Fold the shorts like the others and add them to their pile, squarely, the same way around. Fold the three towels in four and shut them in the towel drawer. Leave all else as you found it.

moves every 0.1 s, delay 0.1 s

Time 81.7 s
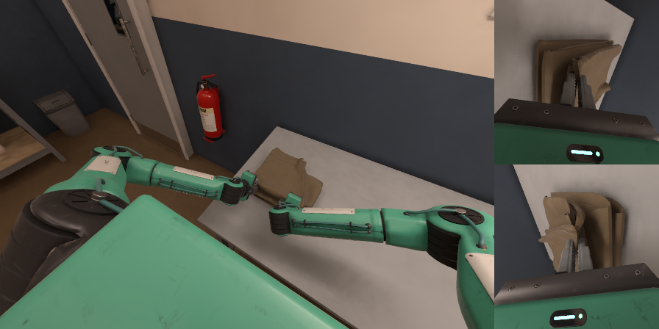C549 R549670347543561567467580449006e602594283 L509671373543561567533421551006e399606338 E532549

R498507494 L497506494
R499502497
hold
L500499498
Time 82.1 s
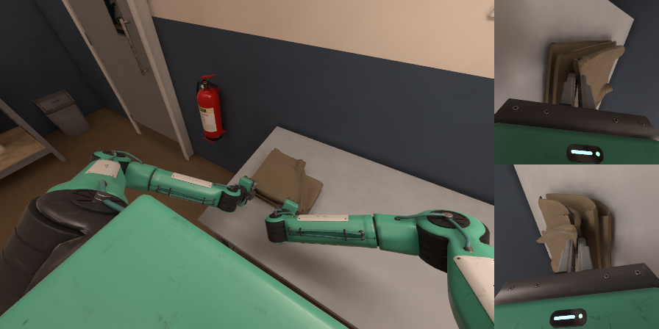C549 R549673346544559568469581450006e601596283 L509673372544559568532419549006e398607337 E532549

L500499498
hold
hold
R500499499500500500520 L500499499500500500520
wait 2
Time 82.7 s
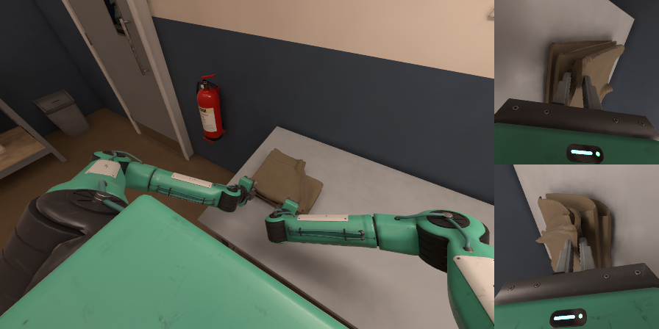C549 R549673346544559568469581450021e601596283 L508673371544559568532419550026e398607337 E532549

hold
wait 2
R496498490 L496498491
R491497482 L491497483
R489496479501500500500 L488496479
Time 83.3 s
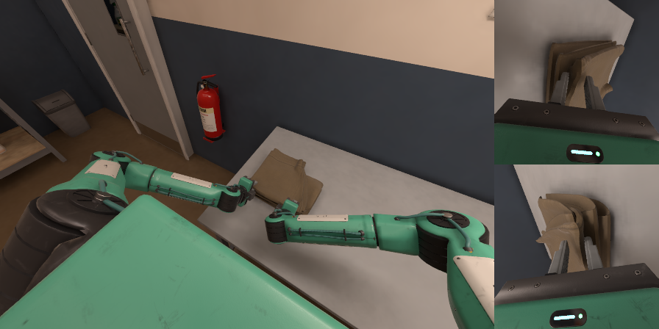C549 R547673343544559568469581450026e601597282 L507673369544559568532419550026e396607336 E532549

R490495480e497502501 L489495480e492495497
R490495482500500501500e498500501 L490495482
R491494483498500502500e499500500 L491494484499500501500
R491491483497500502500 L491491483497500502500
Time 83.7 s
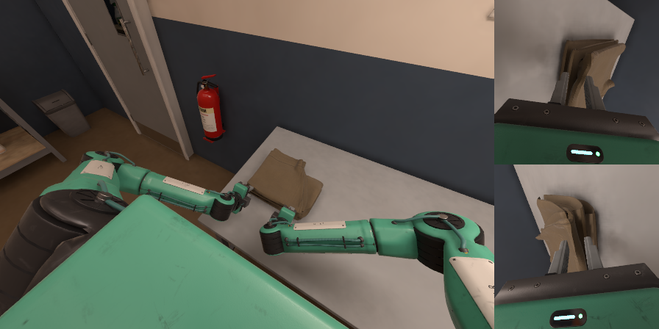C549 R543671336543559568468581450026e601598282 L503671362543559568532419550026e393605334 E532549

R491488484496500503500 L492488483495500503500
R492485485495500503500 L492485485495500503500
R493485486495500503500 L493484487496500503500
R496489491 L495490491497500502500
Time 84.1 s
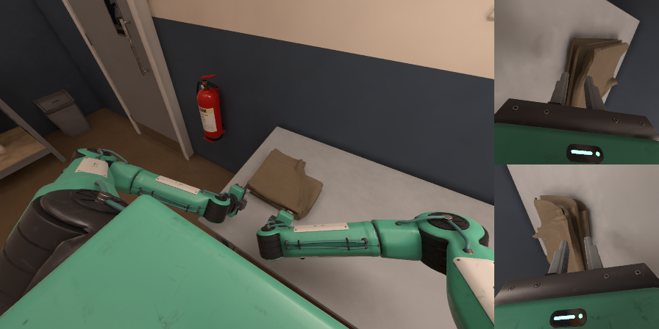C549 R539667330541564565465576446026e602597282 L499667356541564564535424554026e390602335 E532549

hold
hold
L501499499
hold
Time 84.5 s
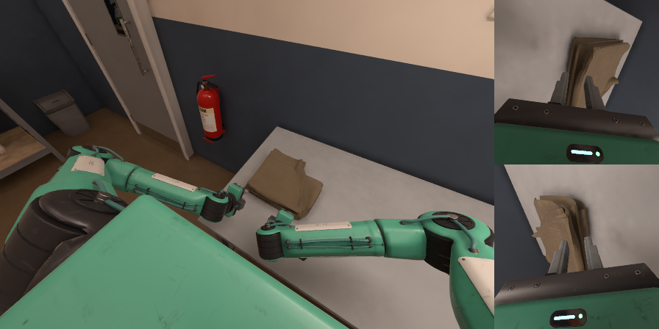C549 R538665328540567563464575444026e603596282 L498665354540567562536426556026e389600335 E532549

hold
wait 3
R511500493498497505540 L499496495495495500524
R523501486496495509540e539487481 L497493492489491500500
R530501485495494511540e546483475 L497491490487489500500
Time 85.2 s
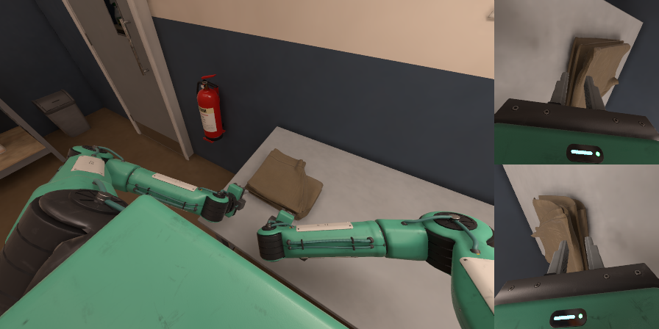C549 R540665327537568563463573443038e606596280 L498665353539569561535427559028e390600335 E532549

R529501487495494511540e546483471 L497491490487489500500
R528501489495493511532e543482468 L496491491487489500500
R527501491495493511500e540481467 L496491492487489500500
R527500493496494511500e537481466 L497491493487489500500
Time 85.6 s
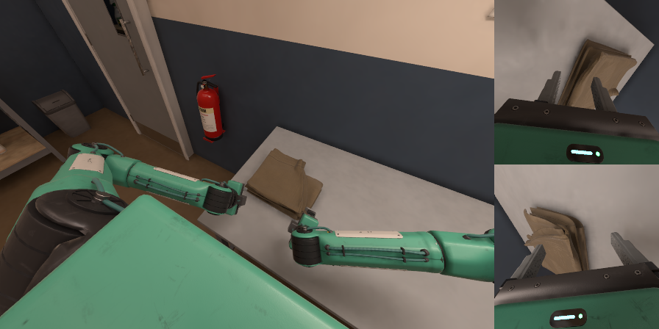C549 R552666322520578560458562434110e624588269 L496661350530580552523441577050e390599337 E532549

R527501494495494512500e533481465 L498491493487489500500
R527501495495494512500e530479466 L499490494487488501500
R527501495495494512500 L500490495487488501500
R527502497495496513500 L500490495488488502500
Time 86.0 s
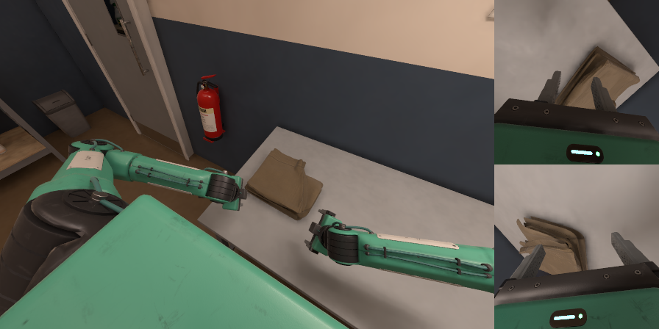C549 R563666320501583555455549426110e639580254 L495657347522589540509457590050e392597339 E532549

R527503500495497515500 L500489496489488503500
R528504503495497516500 L500490496490487503500
R528504506495497515500 L500490497490487503500
R522504506496498511500 L500492497492490503500
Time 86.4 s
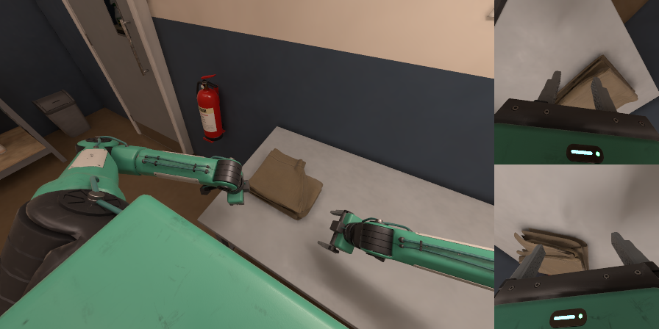C549 R575668320480585548450533420110e647572243 L495653346513595527492473596050e395598342 E532549

R514502505497499508500e498481508 L500494497495494502500
R510502504498499506500e496483511 L500495498496495501500
R508503502498498506500e492478519 L499495498496495501500
R509503502498498506500e486471528 L500495498496495501500e502501502
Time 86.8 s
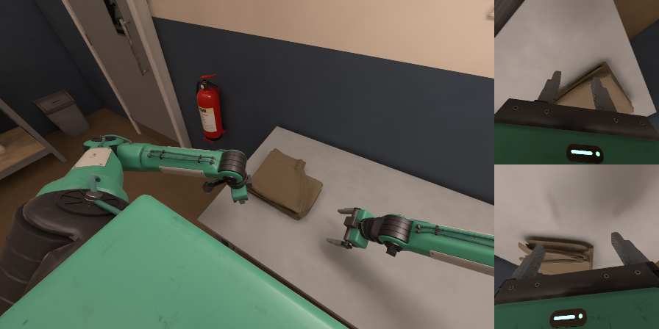C549 R583669323466583543448522417110e645560247 L495650345507598519481483597050e399598343 E532549

R514502508498500504500e493488513 L500495498496495501500e506497504
R515502509498501504500e508521485 L500495498496495502500e506499504
R512504504498499507500e515543468 L501495497496495502500e506502503
R513503504498498508500 L502494496496495502500
